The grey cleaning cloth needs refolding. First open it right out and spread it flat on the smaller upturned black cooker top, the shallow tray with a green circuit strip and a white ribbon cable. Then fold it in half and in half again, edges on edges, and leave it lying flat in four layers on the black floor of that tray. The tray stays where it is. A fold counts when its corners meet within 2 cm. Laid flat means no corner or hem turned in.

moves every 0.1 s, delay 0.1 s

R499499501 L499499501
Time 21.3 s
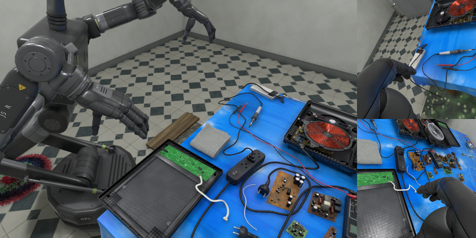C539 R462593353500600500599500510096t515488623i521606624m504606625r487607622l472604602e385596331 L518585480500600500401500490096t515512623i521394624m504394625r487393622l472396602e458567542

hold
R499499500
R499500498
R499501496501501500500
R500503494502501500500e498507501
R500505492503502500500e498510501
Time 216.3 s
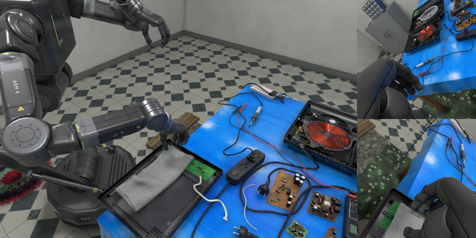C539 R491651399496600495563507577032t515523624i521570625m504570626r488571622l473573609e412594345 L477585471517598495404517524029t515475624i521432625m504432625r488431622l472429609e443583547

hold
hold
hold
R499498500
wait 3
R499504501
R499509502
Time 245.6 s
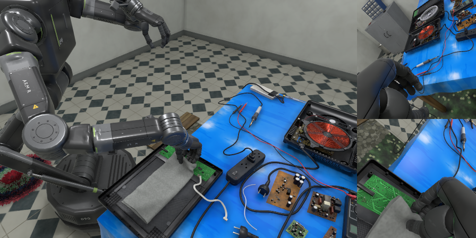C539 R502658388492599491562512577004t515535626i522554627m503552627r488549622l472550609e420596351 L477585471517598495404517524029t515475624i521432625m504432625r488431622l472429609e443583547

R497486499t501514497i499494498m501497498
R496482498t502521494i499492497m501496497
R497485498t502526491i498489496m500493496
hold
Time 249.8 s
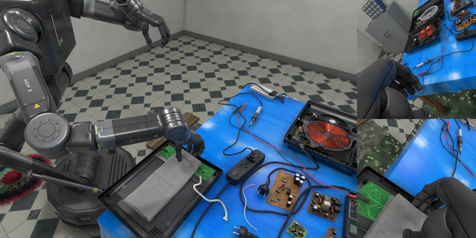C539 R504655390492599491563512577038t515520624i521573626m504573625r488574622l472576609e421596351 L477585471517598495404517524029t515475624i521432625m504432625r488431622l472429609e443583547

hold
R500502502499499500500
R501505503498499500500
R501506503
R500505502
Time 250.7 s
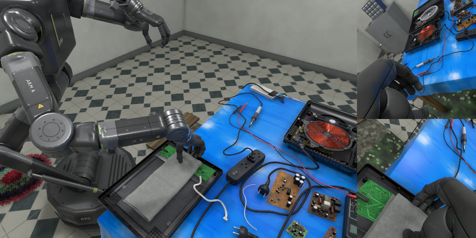C539 R505658390492599489562514577038t515520624i521573626m504573625r488574622l472576609e422597353 L477585471517598495404517524029t515475624i521432625m504432625r488431622l472429609e443583547

hold
hold
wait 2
R499499500499500501500
R499500501
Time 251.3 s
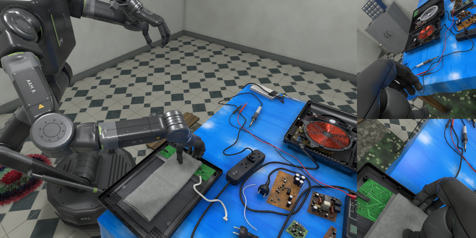C539 R505659391492599489562514577038t515520624i521573626m504573625r488574622l472576609e422597353 L477585471517598495404517524029t515475624i521432625m504432625r488431622l472429609e443583547

R499501501499500501500
R499501501499500501500
R499498500
hold
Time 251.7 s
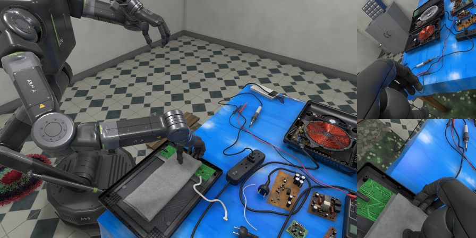C539 R505659391491599488562515577038t515520624i521573626m504573625r488574622l472576609e423597354 L477585471517598495404517524029t515475624i521432625m504432625r488431622l472429609e443583547

Rm500501500
R499499501i500499499
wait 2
R498499501499500500500t500505500i500501500m500496500r500495500l500495500
R498499500
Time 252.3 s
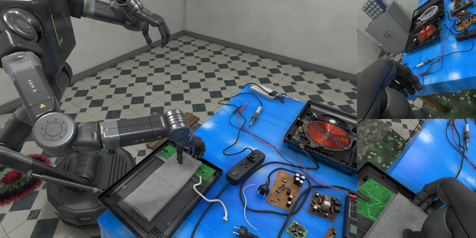C539 R505659390490599487562516577039t515520624i521574625m504573625r488574622l472576609e423597354 L477585471517598495404517524029t515475624i521432625m504432625r488431622l472429609e443583547

R498499499499500501500t500505500m500496500r500495500l500495500
R498499499498500502500t500505500m500496500r500495500l500495500
Rm500496500r500495500l500495500
R498500499497500502500t500504500i500500501m500496500r500495500l500495500
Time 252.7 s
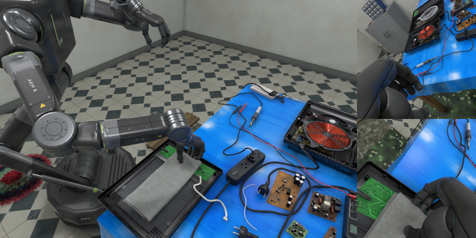C539 R504659390488598486562518576031t515526625i521577625m504568625r488567622l472569609e424597354 L477585471517598495404517524029t515475624i521432625m504432625r488431622l472429609e443583547

Rt500505500m500496500r500495500l501495500
R497501498497500502500m500496500r500495500l501495500
R497502498497500502500t499504500i500499500m500496501r500494500l500495500
R497502498497500502500t499505500i500499499m500496500r500494500l500495500
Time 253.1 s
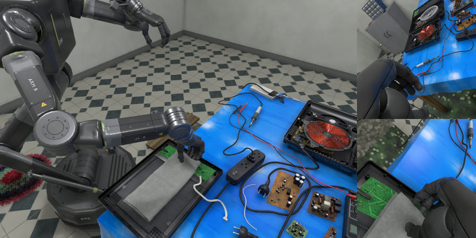C539 R504658390487598484562521576024t516531625i521578626m504563625r488561622l473562609e424597354 L477585471517598495404517524029t515475624i521432625m504432625r488431622l472429609e443583547

R497503498497500502500m500495500r500494500l500495500
Rt500505500i500499500m500494500r500494500l500495500
Rt500505500i499500500m500495500r500494500l500495500
R497502498t500505500m500494500r500494500l500495500
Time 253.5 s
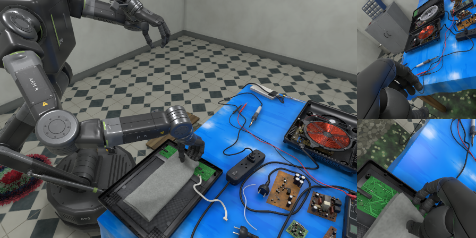C539 R504658390486597482561523575018t515536625i521579625m504557626r488553622l472556609e425596355 L477585471517598495404517524029t515475624i521432625m504432625r488431622l472429609e443583547

R497501498t500506499m500494499r500495499l500495500
R497500498t500507499m500494499l500495500
R497497498t500508499i501500500m500493499
R497493497501500499500m500493499r500499500
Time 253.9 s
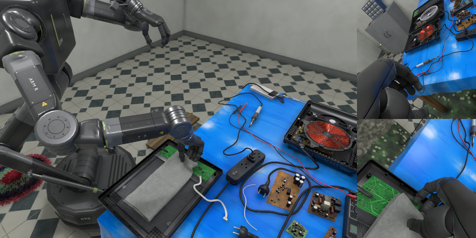C539 R503658389485597482561523575014t515538625i521581625m504554627r487548621l472550609e425596354 L477585471517598495404517524029t515475624i521432625m504432625r488431622l472429609e443583547

R496486496503500498500t501507498i500497500m501496498r500513500l500510500
R495480496504500496500t501513495i499492499m501495496r500512500l500513500
R496483498503500497500t501514495i499493500m501494496l501511500
Rt501514495
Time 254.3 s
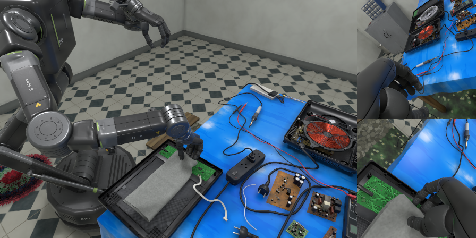C539 R502654388489598485562519576009t516542625i521577625m504555627r487558621l472559609e422595351 L477585471517598495404517524029t515475624i521432625m504432625r488431622l472429609e443583547

Rt500513495i500497500m501491496
Rt500513495i500497500
Rt500513495m501490496r500499500l500499500
Rt500513494i500497499
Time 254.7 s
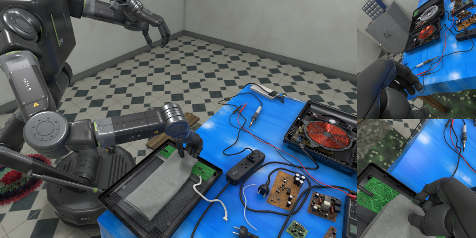C539 R502653388489598486562518576002t517547623i520573625m504555628r487559621l473562609e422594351 L478585471517598495404517524029t515475624i521432625m504432625r488431622l472429609e443583547

Rt500514494i500497499m500489495
Rm500488495
Rt499511496
hold
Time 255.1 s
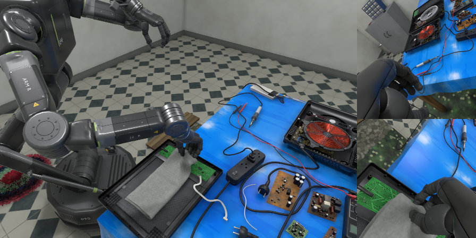C539 R502653388489598486562518576000t518552621i520571624m503552627r487558621l473561609e422594351 L477585471517598495404517524029t515475624i521432625m504432625r488431622l472429609e443583547

Ri500497500m502492496r500499500l500499500
Rt498509496m502492496
R499498500
R496488496502500499500t498509496i500496499
R492476491503500498500
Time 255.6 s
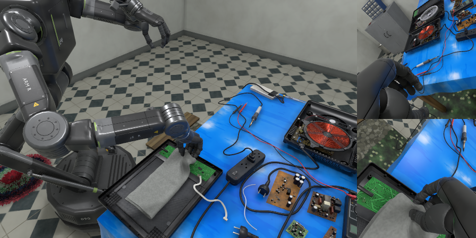C539 R502653388489598486562518576000t519553622i521572625m503552627r487558621l473560609e422594351 L477585471517598495404517524029t515475624i521432625m504432625r488431622l472429609e443583547

R487468484504500496500
R483468480504500496500
R479472475505500497500
R476477471504500498500
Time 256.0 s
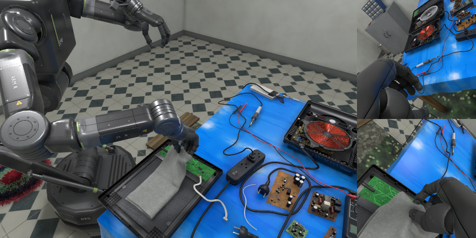C539 R498642382493599491563511577000t519554622i521572625m503552627r487558621l473560609e415589344 L477585471517598495404517524029t515475624i521432625m504432625r488431622l472429609e443583547

R473483468504500498500
R472488467504500497500
R472496468504500497500
R473504468505500496500
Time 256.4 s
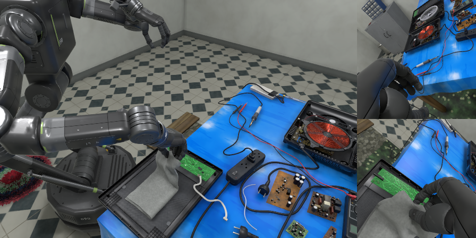C539 R488636370497600496563505578000t519554622i521572625m503552627r487558621l473560609e403578335 L477585471517598495404517524029t515475624i521432625m504432625r488431622l472429609e443583547

R474511470505500496500
R476516471505500496500
R480518477504500497500
R486519482504500497500
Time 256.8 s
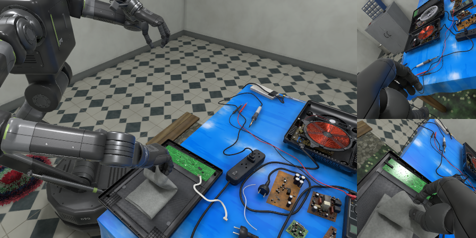C539 R479641358502600503563497578000t519554622i521572625m503552627r487558621l473560609e395564330 L477585471517598495404517524029t515475624i521432625m504432625r488431622l472429609e443583547

R490520488504500497500
R492521491504500497500
R494516495
R496507498501500499500
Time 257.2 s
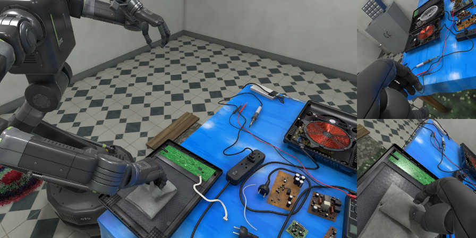C539 R475649354506600508563490577000t519554622i521572625m503552627r487558621l473560609e394563330 L477585471517598495404517524029t515475624i521432625m504432625r488431622l472429609e443583547

R499500501
hold
hold
R499499501
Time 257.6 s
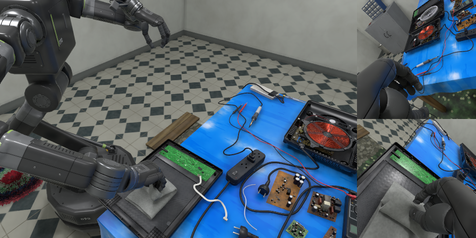C539 R475650353507599508563489577000t519554622i521572625m503552627r487558621l473560609e393565330 L477585471517598495404517524029t515475624i521432625m504432625r488431622l472429609e443583547

hold
R497501498502500498500
R494503495505500496500
R492506492507500494500
R492507491508500493500
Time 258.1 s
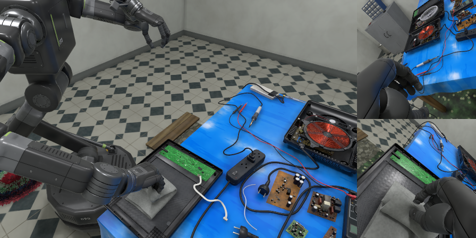C539 R474651352509599512562485577000t519554622i521572625m503552627r487558621l473560609e393564330 L477585471517598495404517524029t515475624i521432625m504432625r488431622l472429609e443583547

R493507492507500493500
R494507493507500494500
R494506494506500495500
R494506494506500495500
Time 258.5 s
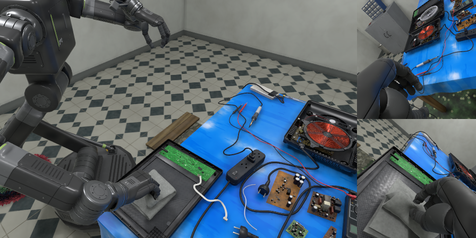C539 R472654349518596522560472575000t519554622i521572625m503552627r487558621l473560609e391568330 L477585471517598495404517524029t515475624i521432625m504432625r488431622l472429609e443583547

R495505496505500496500
hold
hold
hold
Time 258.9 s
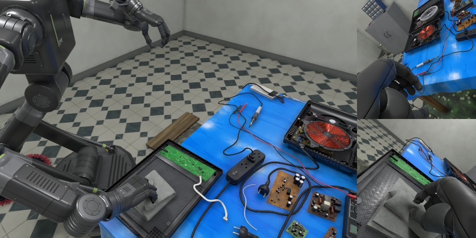C539 R470656348522594527559465573000t519554622i521572625m503552627r487558621l473560609e389574331 L477585471517598495404517524029t515475624i521432625m504432625r488431622l472429609e443583547

R502494504498497502500e499502501
R506489508496494503500e503503501
R509487510495493503500e505504501
R510487511495492503500e507505502
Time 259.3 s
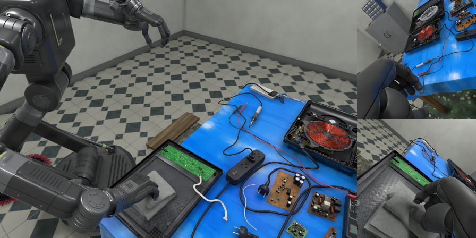C539 R472654350519595525556469577000t519554622i521572625m503552627r487557621l473560609e389574331 L477585471517598495404517524029t515475624i521432625m504432625r488431622l472429609e443583547

R510489512496492503500
R510490512496493503500
R507494508497496502500
R503496504498498501500
